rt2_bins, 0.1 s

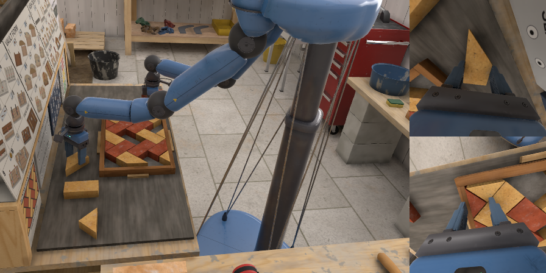R 563 -83 73, 0 0 -100, -57 82 0, 49. L 634 369 51, 4 3 -100, 98 -18 3, 56. Base. Camera -216 1310 971, 29 -79 -54, -91 -40 10

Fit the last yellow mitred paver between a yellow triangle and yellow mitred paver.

0 129 125 131 128 128 128 68 127 127 137 128 127 131 152 128 128 128
